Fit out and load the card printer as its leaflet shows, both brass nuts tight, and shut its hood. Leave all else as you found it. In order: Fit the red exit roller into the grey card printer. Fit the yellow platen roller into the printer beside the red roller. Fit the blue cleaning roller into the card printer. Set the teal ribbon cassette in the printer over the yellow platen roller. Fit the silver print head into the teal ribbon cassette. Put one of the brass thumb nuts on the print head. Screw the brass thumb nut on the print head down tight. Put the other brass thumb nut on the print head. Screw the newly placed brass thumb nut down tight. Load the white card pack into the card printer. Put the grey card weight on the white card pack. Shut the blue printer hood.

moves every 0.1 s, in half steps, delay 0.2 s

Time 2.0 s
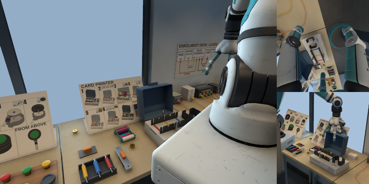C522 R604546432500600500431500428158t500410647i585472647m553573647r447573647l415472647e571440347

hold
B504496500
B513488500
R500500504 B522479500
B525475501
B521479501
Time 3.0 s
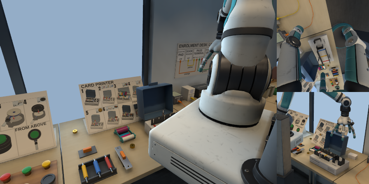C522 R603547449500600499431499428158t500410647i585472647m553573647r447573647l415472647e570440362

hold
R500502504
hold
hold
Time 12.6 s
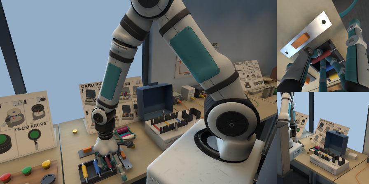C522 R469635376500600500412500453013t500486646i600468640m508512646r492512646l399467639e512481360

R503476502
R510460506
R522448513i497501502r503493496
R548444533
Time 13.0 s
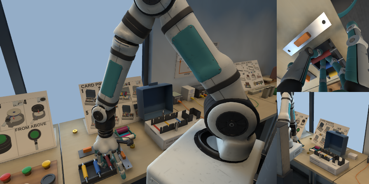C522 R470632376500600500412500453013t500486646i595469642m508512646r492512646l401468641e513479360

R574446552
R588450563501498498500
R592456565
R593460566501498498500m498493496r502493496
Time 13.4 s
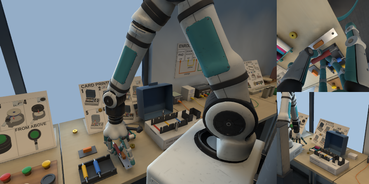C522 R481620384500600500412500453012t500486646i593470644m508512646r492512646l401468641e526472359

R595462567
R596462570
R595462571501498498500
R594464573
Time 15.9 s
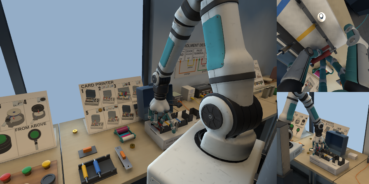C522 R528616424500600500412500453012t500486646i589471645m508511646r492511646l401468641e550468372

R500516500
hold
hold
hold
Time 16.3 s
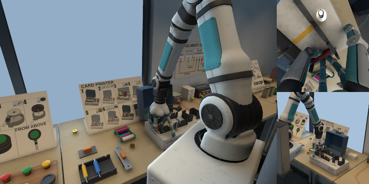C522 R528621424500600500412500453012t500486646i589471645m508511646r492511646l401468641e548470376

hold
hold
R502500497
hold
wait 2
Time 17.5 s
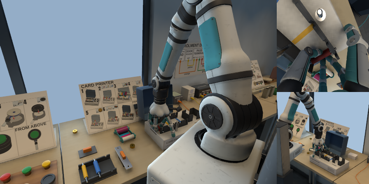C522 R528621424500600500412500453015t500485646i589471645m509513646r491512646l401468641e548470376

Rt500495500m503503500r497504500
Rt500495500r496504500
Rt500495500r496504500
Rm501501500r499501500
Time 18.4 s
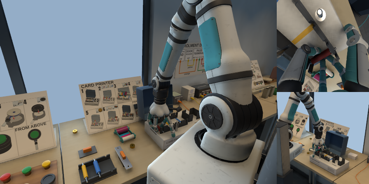C522 R528621424500600500412500453025t500479646i589471645m511516646r488516646l402468642e548470376

R425476434507534497500t500501501i511496492l491497493
R405492422507532497500l494498495
R400502421504524498500t500501500i505498496l496499497
R398510425501514498500l496499497
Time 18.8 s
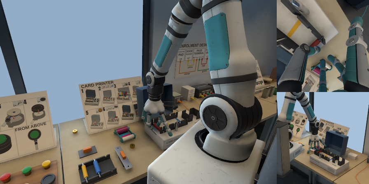C522 R519613416502600503406503467031t500476647i604466637m514519646r486519647l395466636e548467365

R397512426499502497500
R397514426499494497500i504499496l496499496
R396514428498490499500i504499496l496498496
R396516428498486499500
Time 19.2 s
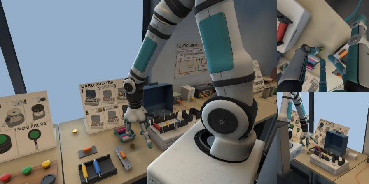C522 R497614400506600505403507478031t500477647i608465633m514519647r486519647l392465633e539468360

R396516428498484496500i502499498
R396518428498484496500l499500499
R398518429497484498500
R400518430497482498500
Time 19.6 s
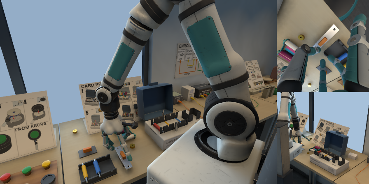C522 R475617384508599506405510469031t500477647i608465633m514519647r486519647l388463630e525472357

R404518435497482498500i504499496
R424526447498486499500
R449530465498490499500i506498494
R475520483
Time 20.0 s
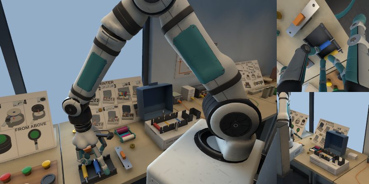C522 R453621370511599506410512457031t500477647i608465634m514519647r486519647l388463629e510480353

Ri506498494
Ri504499496
hold
Ri504499496
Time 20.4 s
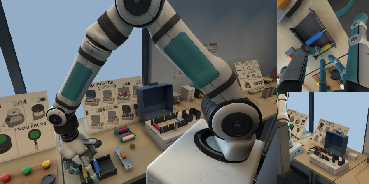C522 R446626365512599506412513454031t500477647i610464632m514519647r486519647l388463629e503485351

hold
Ri504499496
R503498502
hold
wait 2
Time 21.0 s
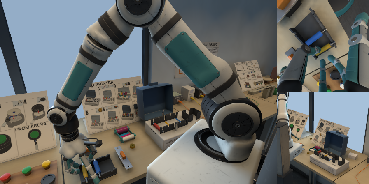C522 R446626365511599506412513454031t500477647i610464632m514519647r486519647l388463629e504485351

R503512499
R503526499
R503532499
R504530500
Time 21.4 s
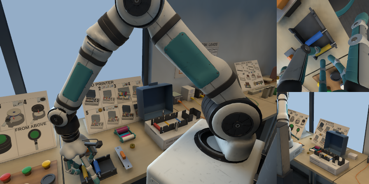C522 R446628365511599506412512454031t500477647i610464632m514519647r486519647l388463629e503486351

R504524500
R506518501t500502500i502499498m499498500r501499500
R503508502t500506500m497496500r503496500
Ri503499497m497496500
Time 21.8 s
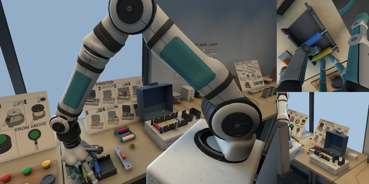C522 R446634365511599506412513453031t500477647i610464632m514519647r486519647l388463629e499489352

Rt500506500m497496500r503496500
Rt500506500m497496500r503496500
Rt500501500m497495500r503496500
Rt500500499m496495500r504495500
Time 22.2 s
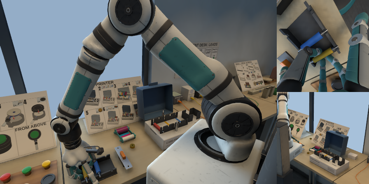C522 R446635365511599506412513453020t500483647i610464632m511515647r489515647l388463629e499490352

Rr504495500
Rt500503499m498498499r501498499
Rt500508497i502499498m498497497r502497497l501500501
Rt500511495i499500501m497495496r503496496l505502505
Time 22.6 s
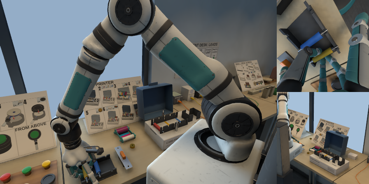C522 R446635365511599506412513453014t500482647i610464632m508511648r492511648l388463629e499490352

Rt500511494i495502504m496493495r504493495l506502505
Ri493502506l506502505
Ri494502505l506502505
Ri494502505m497493496r503494497l506502505
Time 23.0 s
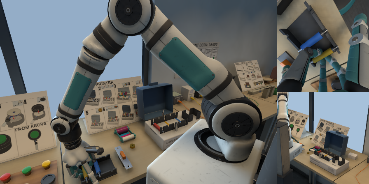C522 R446635365511599506412513453012t500484647i607465634m507511646r493511646l392465634e499490352

Rl506502504
Rl506502504
hold
R503488499r502493496l506502503
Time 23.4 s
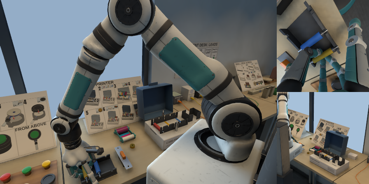C522 R446635365511599506412513454012t500484647i601467639m507511646r493511646l400467639e499490352

R504476500
R513460506l505502503
R527452514502502501500l505502503
R558454532502504501500
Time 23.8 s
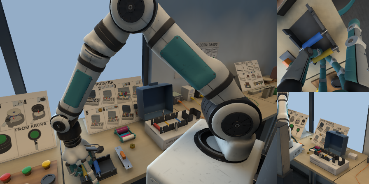C522 R447632365511599506412512453012t500484647i600467640m507511646r492511646l406469643e500489352

R585462549502504501500
R600466558502504501500m498492497l501500500
R604470560502504501500
R604470560501504498500
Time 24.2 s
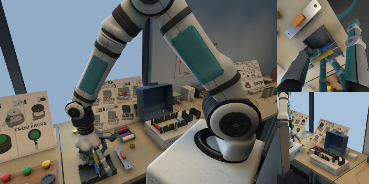C522 R460623373510599507411512456012t500484647i600467640m507511646r492511646l410471645e511480354

R604470560501504498500
R604470560503504499500
R604470560504506500500
R605470559503508499500
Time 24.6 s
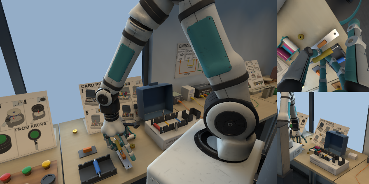C522 R482617386510599507410512459012t500484647i600467640m508510647r492511646l410471645e526472357

R607470560503506499500
R601472565503500499500
R595474574501494498500m498492496r501493497l501500500
R588476583500486496500
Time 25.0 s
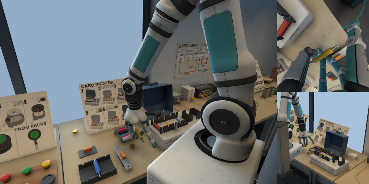C522 R504611399509599508408511462012t500484647i600467640m508510647r493511646l410471645e542466357

R583480590500478496500
R583488590498480496500
R588496586498488496500
R588504579499498497500
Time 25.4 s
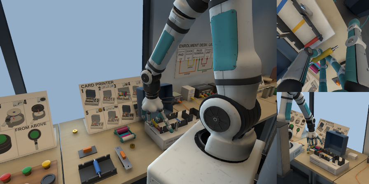C522 R522607416509599508413512452012t500484647i600467640m507510647r492510646l411471645e551465358

R585514568499504497500
R567522548499508497500
R545526530m499491495
R521518515501504498500
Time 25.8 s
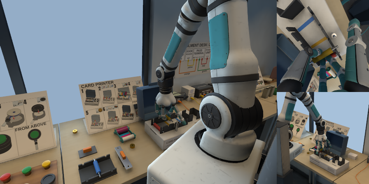C522 R540609431510599506414511451012t500484647i600467640m507510647r492510646l411471645e554466366

hold
R500498500
hold
hold
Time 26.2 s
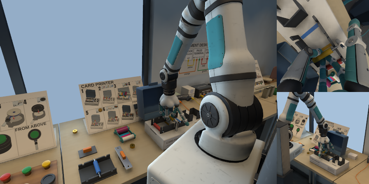C522 R544612434511599505412512454012t500484647i600467640m508510646r492510646l411471645e554468372

hold
R500502500t500511494m499492496r500494497
R499504502
R499506502
R499506502
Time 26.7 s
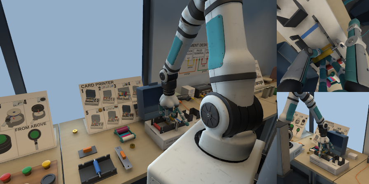C522 R544612434511599506412512453012t500484647i600467640m508510646r492510646l411471645e554468372

R500510500
R501516498
R501522498
R501524498
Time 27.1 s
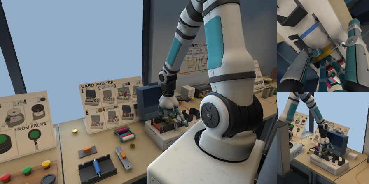C522 R544614435511599506412512453012t500484647i600467640m508510646r492510646l411471645e553469374

R503524499
R502520501
R501510498
R501502498
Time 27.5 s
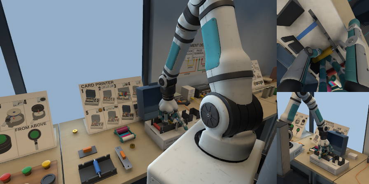C522 R544620435511599505412512453012t500484647i600467640m508510646r492510646l411471645e552471378

Rm500493497r500494498
hold
Rt500509496m500495498r500496499
Rt500503498m500498499r500498499
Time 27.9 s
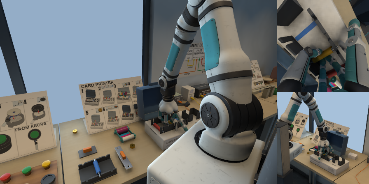C522 R544620434511599506412512453012t500484647i600467640m508510646r492510646l411471645e552472379

Rt500499500m500500499r499500500
Rm500501500r499501500
Rm501501500
Rt500499499r499502500
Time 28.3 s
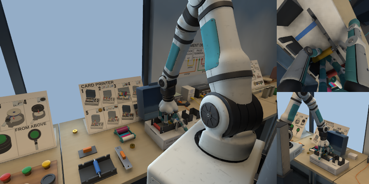C522 R544620434511599506412512453014t500482647i600467640m508511646r492510646l411471645e552472379

Rt500497499i501500499m503503500r497504500l498500499
Rt500495499i505499497m506507500r495506500l491497495
Rt500497500i507498494m506508501r494507501l487496493
Rt500499500i507497494m505507501r495507501l483495490
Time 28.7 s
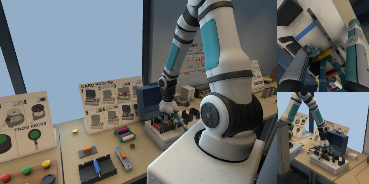C522 R544620434511599506412512453018t500480647i600467640m509512645r491513645l410471644e552472379

Ri507497493m504506502r496506502l489496492
Ri508497493l490497492
Ri507498494
Ri507498494m502503502r498503502l495498496
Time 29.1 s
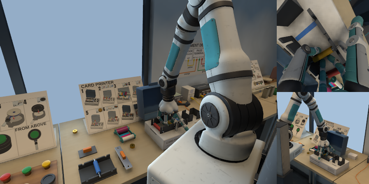C522 R544620434511599506412512453029t500478647i606465635m513518646r487518646l394465635e552471379

Ri503499497
R498496499t500498500m503505502r497505502
R496474495500498500500
R488448488500494500500t500498500
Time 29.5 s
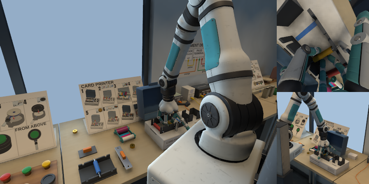C522 R544620434511599506412512453030t500478647i612463630m514519646r486519646l387463629e552471379

R468430469500484500500m499499500r501499500
R445430448499476502500m498497499r502497499
R427454431500484504500
R418482420500500504500
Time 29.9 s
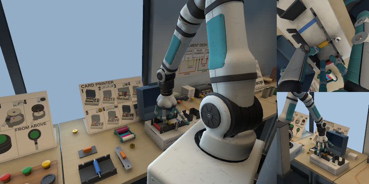C522 R539609430510599507416512446037t500476647i612463630m516522647r484522647l387463629e553467369

R412506417499516506500
R410522420499524506500
R407528425497522505500
R403528428496516507500
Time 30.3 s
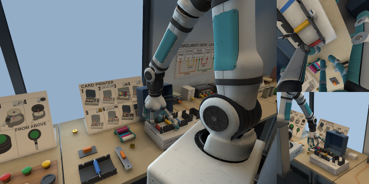C522 R521606414507599507415510449033t500476647i612463629m514520647r486520647l387463629e553464357

R399524432496508507500
R398522434494502506500
R397524435
R398526436495498504500
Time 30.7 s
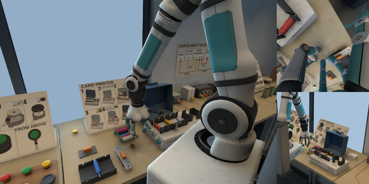C522 R500612399505600505410507457033t500476647i612463629m514520647r486520647l387463629e544466358

R398526436496500507500
R398524436496502507500
R401524436495500504500
R406526439495500504500
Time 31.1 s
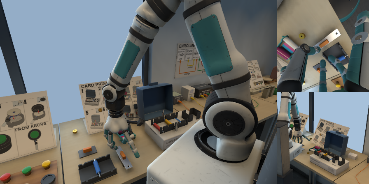C522 R478617385503600503410504457033t500476647i612463629m514520647r486520647l387463629e530470358

R426532453497500505500
R450534470
R476522486498500503500
hold
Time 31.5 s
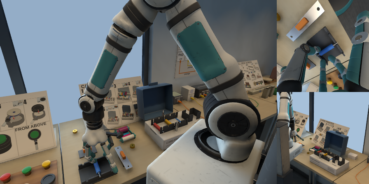C522 R459623374501600501410501456033t500476647i612463629m514520647r486520647l387463629e517476356

hold
R503498499
hold
hold
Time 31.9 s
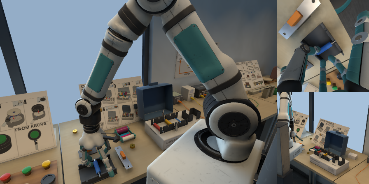C522 R457625372500600500410500456033t500476647i612463629m514520647r486520647l387463629e513478356

R500514500498496499500
R499528502498494499500
R501536503500494500500
R502532501
R503526499
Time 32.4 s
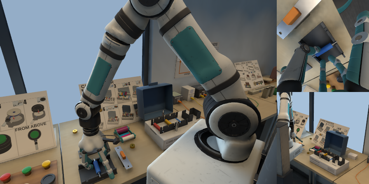C522 R457629372501600500411500454033t500476647i612463629m514520647r486520647l387463629e511481357

R503518499t500502500m499498500r501498500
R502510501t500505500m497496500r503496500
Rm497496500r503496500
Rt500505500m497496500r503496500
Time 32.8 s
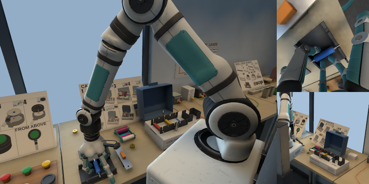C522 R457635372501600500412500453031t500477647i612463629m514519647r486519647l387463629e507484358

Rt500505500m497496500r503496500
R503498499t500505500m497496500r503496500
Rt500500499m497495500r503495500
Rt500499499m498497499r501499499
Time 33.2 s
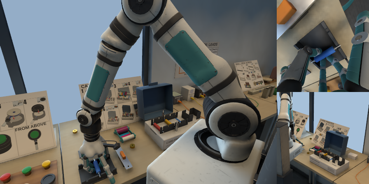C522 R457635373500600500412500453020t500482647i612463629m511514647r490514647l387463629e506484358

Rt500505498m498497498r502497498
Rt500510496i496502504m497496496r503496496l503501502
Rt500512495i494502505m496495496r504494496l506502506
Ri494502505m496494496l506502505
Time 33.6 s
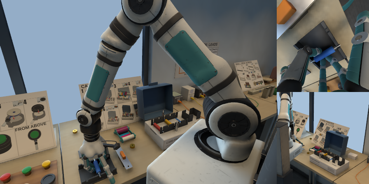C522 R457635373500600500412500453016t500483647i612464630m509513647r491513646l388464630e506484358

Ri494502505l506502505
Ri494502505m497493497l506502505
Ri494502504r502493497l506502505
R503496499i494502504l506502504
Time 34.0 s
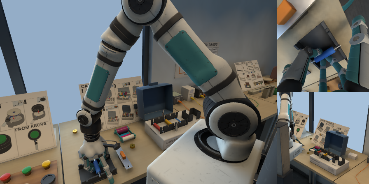C522 R457635373500600500412500453015t500484647i605466636m509513646r492513646l395466636e506484358

R503486499i494502504
R504474500500502500500i493502504
R514460508500512500500m497493496l504502502
R529452518502524501500l505502503
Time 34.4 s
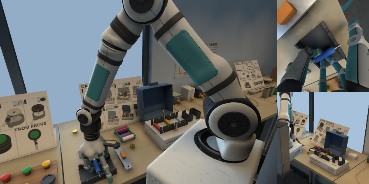C522 R457633372500600500412500453015t500484647i598468641m509513647r491513646l402468641e507484358

R559450533503550499500i496501502m498493496l505502503
R586456547504574500500l505501502
R597460556506586501500
R599462557506588501500i498501501l503501501
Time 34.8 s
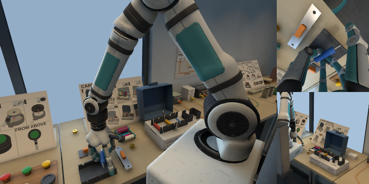C522 R466624378500600501402501479015t500484647i592470644m509513646r491513646l407470643e516477357

R600464558507588500500
R599464560507590500500
R597464563508590502500
R596464562508590502500
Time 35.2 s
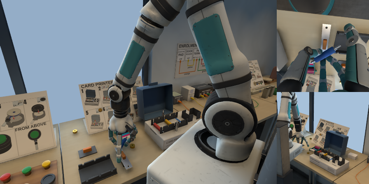C522 R486616390501600505409499543015t500484647i590471645m509513646r491513646l410471645e532469358

R596466565508590502500
R595470567508590502500
R595474567508590502500
R594474569509590501500
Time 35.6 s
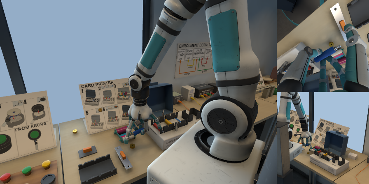C522 R507609404503600509456494589015t500484647i590471645m509513646r491513646l410471645e547465356

R593474570511590502500
R591476569511588504500
R590476571511588504500i499500500m499492496r501492496
R592478572511588504500
